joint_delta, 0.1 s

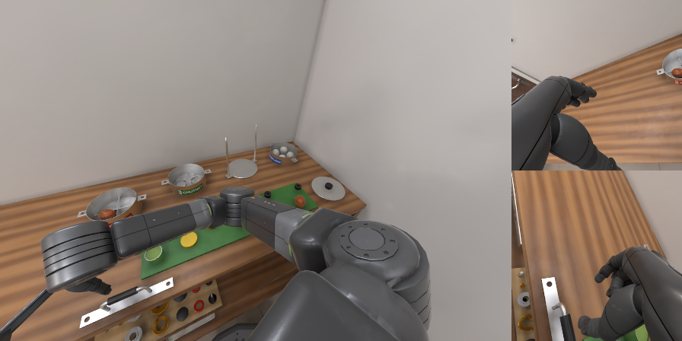R joints 63 8 -67 112 33 -97 54, 410 86 95, 0 0 -100, 88 47 0, 33, tips 15 14 124, 15 80 125, 7 44 74, -10 40 66, -21 39 60. L joints 111 46 -53 98 79 -113 45, 455 252 432, 0 -1 -100, -100 0 0, 96, tips 15 12 123, 21 -106 124, 4 -106 125, -13 -107 122, -28 -104 102. Torso joints 265. Base. Head -46 38. Camera 84 -60 544, 51 -57 -65, -72 -70 5

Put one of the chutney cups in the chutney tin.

R500501500501500500500499t500500500i500500500m500500500r500501499l501500500 L501499500500500499501500 B503511436 E501500
